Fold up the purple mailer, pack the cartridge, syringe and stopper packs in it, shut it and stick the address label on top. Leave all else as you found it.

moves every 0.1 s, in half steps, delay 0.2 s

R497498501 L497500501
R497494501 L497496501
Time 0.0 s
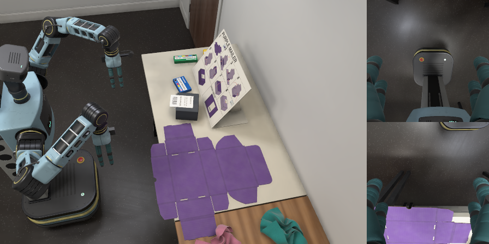C554 R433775419500600500477500597112t519434631i519566631m481566631r481434631e383750369 L432769514500600500523500403112t519566631i519434631m481434631r481566631e366732548

R497484501e502486501 L497484501e503488499
R496470503e502470501 L496470503e502470501
R496454503e502452501 L496452503e502454501
R496438503e501442503 L496438503e502446496
R497432501e502438505 L497432501e503444495
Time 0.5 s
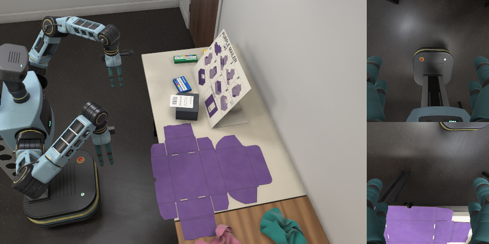C554 R433773418500600500477500597112t519434631i519566631m481566631r481434631e383748369 L433767514500600500523500403112t519566631i519434631m481434631r481566631e366730548

R497432501e502438505 L497434501e503444495
R497438501e501442503 L497440501e504446497
R499442502e501444503 L499442502e503446499
R499444502e502444501 L499444502e502446501
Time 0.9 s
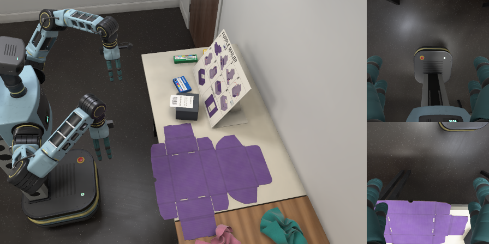C554 R433762419500600500477500597112t519434631i519566631m481566631r481434631e383738370 L432757514500600500523500403112t519566631i519434631m481434631r481566631e366721548

R497442501e502442501 L496444503e502444501
R497442501e502444501 L496444503e502444501
R497442501e502444501 L496442503e501444498
R496444503e502444501 L497442501e503446499
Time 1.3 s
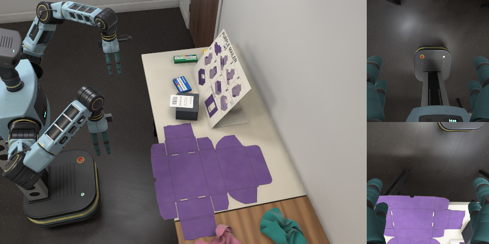C554 R433753419500600500477500597112t519434631i519566631m481566631r481434631e383729370 L433747514500600500523500403112t519566631i519434631m481434631r481566631e366712548

R496446503e500444500 L497446501e502446501
R496456503e499448497 L497458501e500446504
R497470501e500464496 L496472503e500460504
R497486501
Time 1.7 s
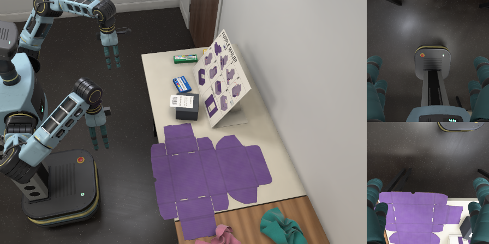C554 R433744419500600500477500597112t519434631i519566631m481566631r481434631e383720370 L433738514500600500523500403112t519566631i519434631m481434631r481566631e366702548

hold
hold
L497498501
hold
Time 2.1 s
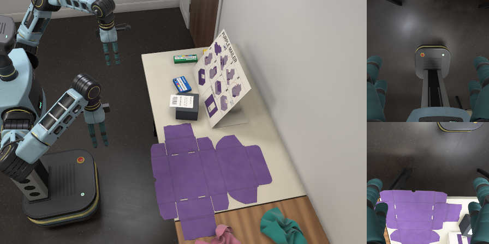C554 R433741418500600500477500597112t519434631i519566631m481566631r481434631e383716369 L432735514500600500523500403112t519566631i519434631m481434631r481566631e366697549

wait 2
B503495501
B507487503
B513479505
B518471506
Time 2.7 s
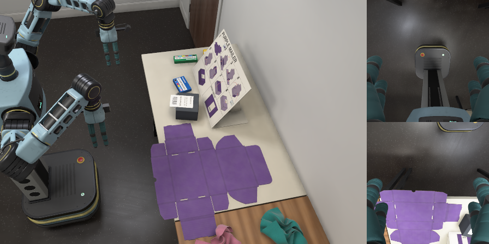C554 R433740419500600500477500597112t519434631i519566631m481566631r481434631e384716369 L432735514500600500523500403112t519566631i519434631m481434631r481566631e366697548

B522463507
B526456509
B529451510
B532446511
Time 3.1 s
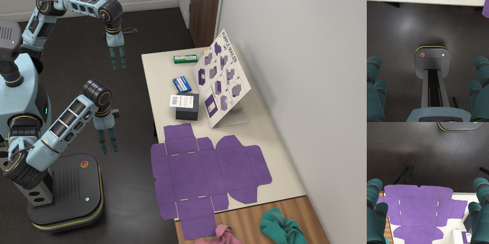C554 R446741409500600500475500597112t519434631i519566631m481566631r481434631e400716357 L443735505500600500525500403112t519566631i519434631m481434631r481566631e378697535

B535442512
B537440513
B537439513
B536439512
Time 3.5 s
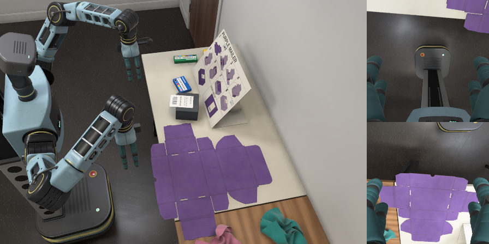C554 R464740396500600500472500596112t519434631i519566631m481566631r481434631e417716344 L458735491500600500528500404112t519566631i519434631m481434631r481566631e391697522

B535441512
B534444512
B532447511
B529451510
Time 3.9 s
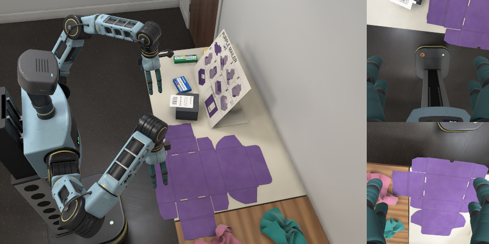C554 R488741380500600500469500595112t519434631i519566631m481566631r481434631e442716326 L479735475500600500531500405112t519566631i519434631m481434631r481566631e410697503

B525458509
B521465507
B517472506
B512480504
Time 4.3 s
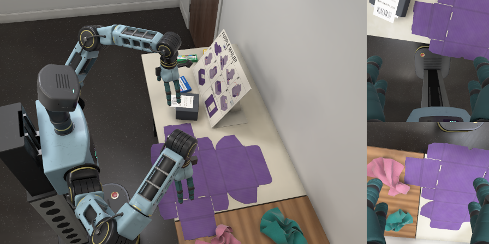C554 R508741367500600500466500594112t519434631i519566631m481566631r481434631e464715313 L496735462500600500534500406112t519566631i519434631m481434631r481566631e425697489

B507489502
hold
hold
hold
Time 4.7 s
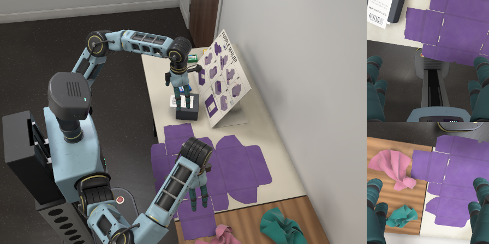C554 R517741362500600500465500594112t519434631i519566631m481566631r481434631e473715307 L504735457500600500535500407112t519566631i519434631m481434631r481566631e433697483

hold
hold
hold
hold
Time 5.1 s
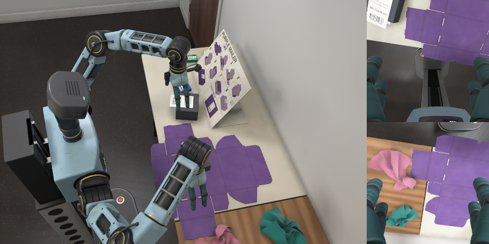C554 R516740363500600500465500594112t519434631i519566631m481566631r481434631e473716307 L503735457500600500535500407112t519566631i519434631m481434631r481566631e433697483

hold
hold
R497500505502498501500 L497500501
R497506516509494504500
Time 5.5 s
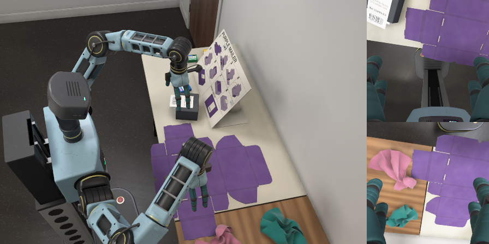C554 R516741362500600500465500594112t519434631i519566631m481566631r481434631e473716307 L503735457500600500535500406112t519566631i519434631m481434631r481566631e433697483

R495512533520488510500
R493518556534482517500
R490520580549476524500
R488518599566472530500
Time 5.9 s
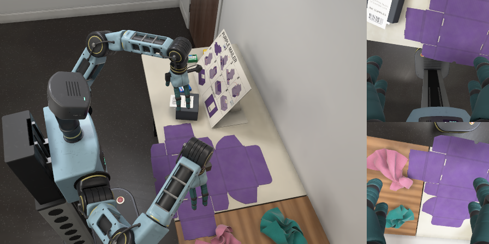C554 R516741365497600504462495592112t519434631i519566631m481566631r481434631e474716307 L503735457500600500535500406112t519566631i519434631m481434631r481566631e433697483

R487506614584472534500
R491488623600478537500
R505464622612488539500
R532440613624504543500
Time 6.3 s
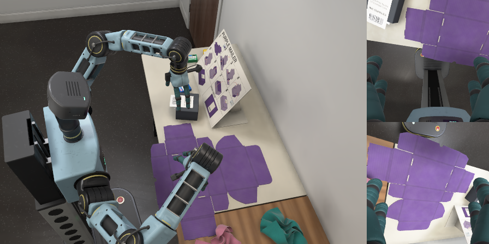C554 R514744383476589539452454575112t519434631i519566631m481566631r481434631e480723307 L503735457500600500535500406112t519566631i519434631m481434631r481566631e433697483

R572418591630526543500
R622410555633550547500
R675422510624576556500
R701466489598592596500
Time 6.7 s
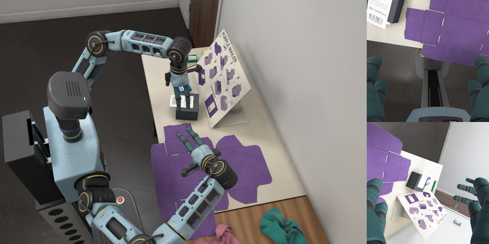C554 R517736400461547579466413535112t519434631i519566631m481566631r481434631e484730307 L503735457500600500535500406112t519566631i519434631m481434631r481566631e433697483

R687538504563582664500
R662608528542560725500e514530507
R654630522544556739500e513508511
R661600480545570709500e505492507
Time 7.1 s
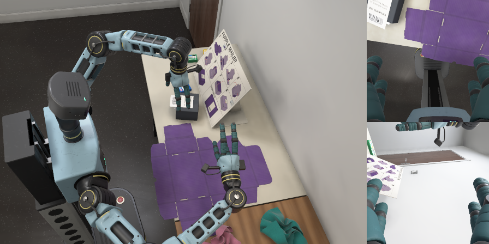C554 R547726403497482598518403483112t519434631i519566631m481566631r481434631e486742305 L503735457500600500535500406112t519566631i519434631m481434631r481566631e433697483

R658562432537586671500
R631544399530588648500
R589546390528584638500
R545556395526578635500
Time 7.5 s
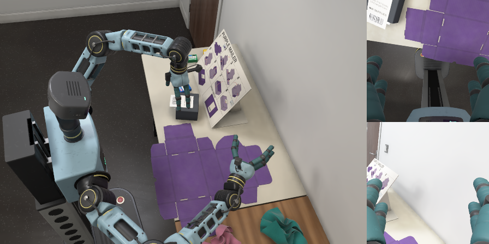C554 R575743402553490584583485446112t519434631i519566631m481566631r481434631e487742306 L503735457500600500535500407112t519566631i519434631m481434631r481566631e433697483

R501566407525570632500
R469588423520558628500e503498504
R460610445514538613500e512516508
R461624466510516594500e525532517
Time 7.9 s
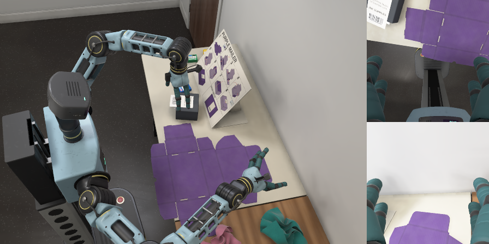C554 R587753385576532556539546420112t519434631i519566631m481566631r481434631e486739305 L503735457500600500535500406112t519566631i519434631m481434631r481566631e433697483

R468622480510500576500e523540516
R469610487514494562500e523542516
R467592491516492554500e518542513
R466576492516490545500e516538512
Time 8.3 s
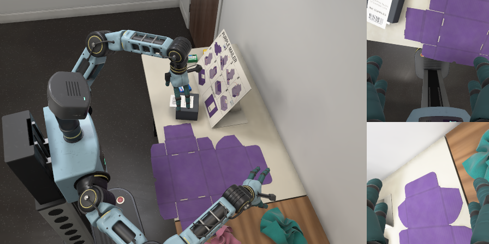C554 R581773377555568549495561421112t519434631i519566631m481566631r481434631e488743307 L503735457500600500535500406112t519566631i519434631m481434631r481566631e433697483

R467560495516490537500e512536508
R473546496515492529500e508532506
R478534496514494522500
R483522498510496516500
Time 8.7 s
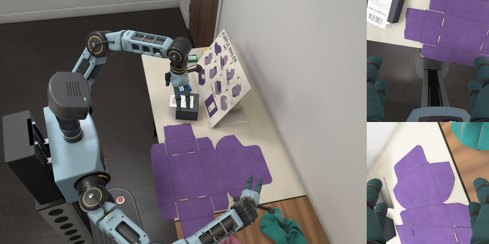C554 R576787376532575558481565426112t519434631i519566631m481566631r481434631e490749308 L503735457500600500535500406112t519566631i519434631m481434631r481566631e433697483

R489512499
hold
hold
hold
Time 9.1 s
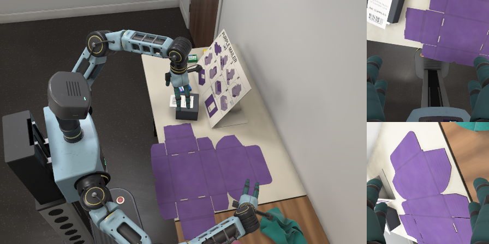C554 R573792375522574563476567430112t519434631i519566631m481566631r481434631e491753308 L503735457500600500535500406112t519566631i519434631m481434631r481566631e433697483

hold
hold
R497496501
R495494502
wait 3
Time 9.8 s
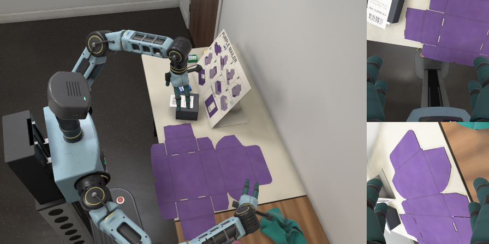C554 R573792375522574563476567430112t519434631i519566631m481566631r481434631e491753308 L503735457500600500535500406112t519566631i519434631m481434631r481566631e433697483

hold
L498500499
L503506490494504499500
L511518472485510495500
L524532447470516492500e515516510
L535546419455522487500e522522515
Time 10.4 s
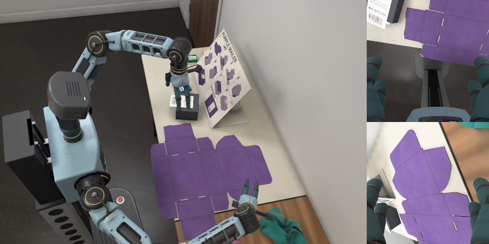C554 R572792375522574563476567430112t519434631i519566631m481566631r481434631e490753308 L504735457500600499535500406112t519566631i519434631m481434631r481566631e433697483

L543552390440524482500e528528520
L549548364425524477500e532536527
L550538347411518472500e536546535
L554520339401508470500e539554539
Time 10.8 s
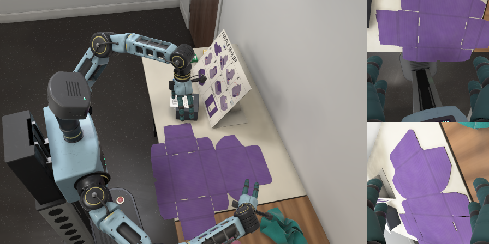C554 R572792375522574563476567430112t519434631i519566631m481566631r481434631e490753308 L510743442505596474522473406112t519566631i519434631m481434631r481566631e438701486

L559500346396494467500e539562543
L569484367393476468500e538568545
L579476401397456474500e535576546
L590484444404436482500e533582547
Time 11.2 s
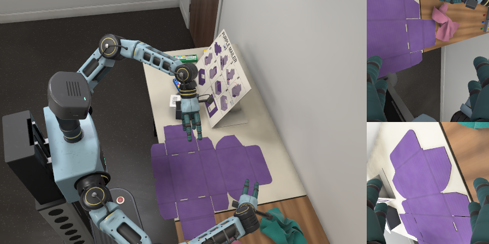C554 R572792375522574563476567430112t519434631i519566631m481566631r481434631e490753308 L519746418514574434510432427112t519566631i519434631m481434631r481566631e442708490

L595506488419422494500e528586547
L592538529437410507500
L578576563458406522500
L558612582476408535500e518590536
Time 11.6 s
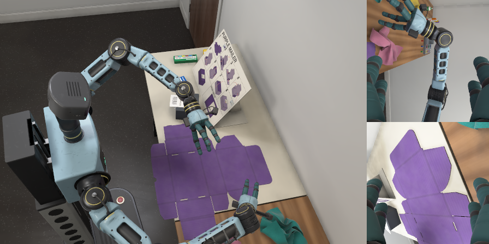C554 R572792375522574563476567430112t519434631i519566631m481566631r481434631e490753308 L534742404544528414514404476112t519566631i519434631m481434631r481566631e448719496

L530638590492414545500e515588529
L498656590506424552500e509582527
L470660583515438556500e506572519
L451646574520450554500e501556516
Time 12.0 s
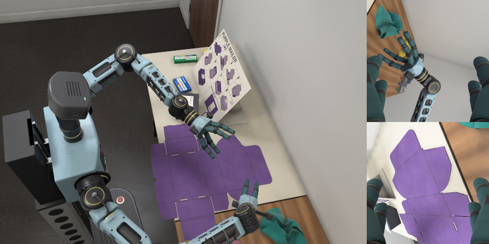C554 R572792375522574563476567430112t519434631i519566631m481566631r481434631e490753308 L546757415578523441533406507112t519566631i519434631m481434631r481566631e451733502

L440628560520462550500e502548510
L441602547519474543500e502538505
L452572534515482534500e500524504
L468542520511490523500e503516499
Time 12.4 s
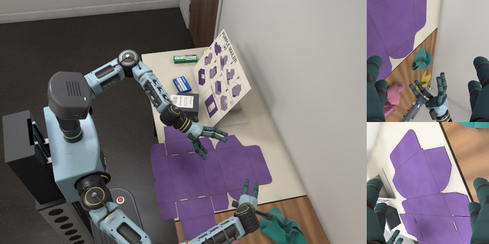C554 R572792375522574563476567430112t519434631i519566631m481566631r481434631e490753308 L540784429580553472558420513112t519566631i519434631m481434631r481566631e451745507

L481520511e504508497
Le501500498
hold
L496500500500500500500
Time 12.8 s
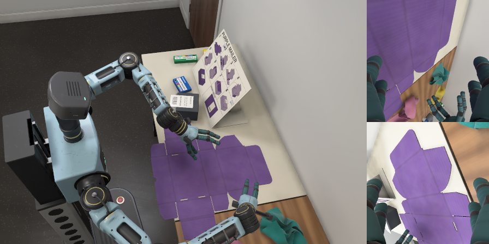C554 R572792375522574563476567430112t519434631i519566631m481566631r481434631e490753308 L535792433574564480567427513112t519566631i519434631m481434631r481566631e451747507

hold
Rt500503500i500497500m500497500r500504500 L498500499t500497500i500504500m500504500r500496500
R503504504t500512500i500488500m500488500r500512500 L505506498t500488500i500512500m500512500r500488500
R511512505t500512500r500512500 L516514494t500488500i500512500m500512500r500488500
